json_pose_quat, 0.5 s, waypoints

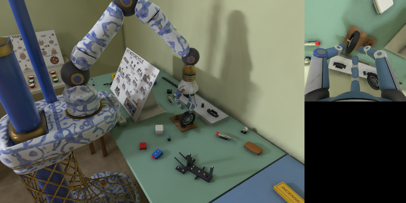R 498 -173 116, -1 0 -100, 9 100 0, 30, tips 0 -34 147, 15 8 146, -15 9 146. Base. Camera -29 -804 674, 40 74 -54, 87 -49 -3
{"arm": {"position": [0.498, -0.173, 0.116], "rotation": [0.003, -0.044, -0.999, 0.002], "gripper": 0.030, "thumb": [0.000, -0.034, 0.147], "index": [0.015, 0.008, 0.146], "middle": [-0.015, 0.009, 0.146]}, "base": [0.000, 0.000, 0.000]}

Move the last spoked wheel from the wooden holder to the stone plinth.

{"arm": {"position": [0.500, -0.174, 0.093], "rotation": [-0.001, -0.048, -0.999, 0.002], "thumb": [0.000, -0.035, 0.146], "index": [0.014, 0.008, 0.146], "middle": [-0.015, 0.008, 0.146]}}
